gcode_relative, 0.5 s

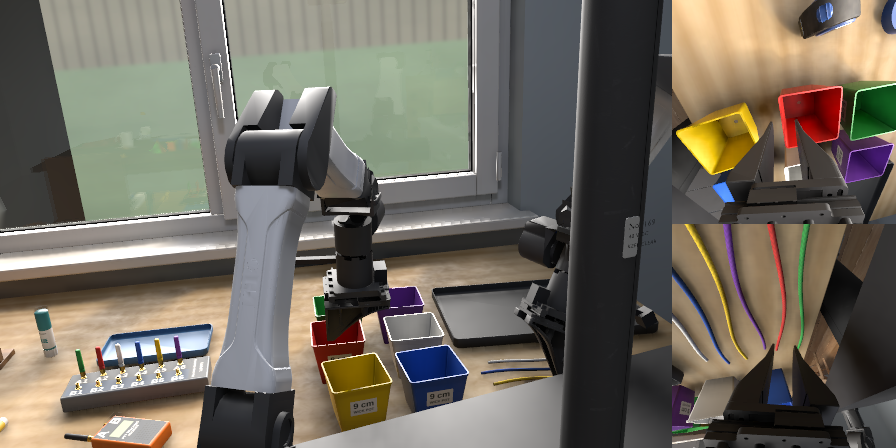R 237 -199 49, -6 47 -88, -94 27 21, 24. L 418 110 109, 14 -2 -99, 96 -25 14, 28. Camera -397 323 547, 92 -27 -29, -30 -95 -7

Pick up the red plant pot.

T1 G91 G1 X-8.3 Y0.2 Z-32.5 A-0.5 B1.7 C-0.5 S23.9
T2 G91 G1 X2.8 Y-5.0 Z-31.4 A-2.0 B-1.8 C1.1 S25.4
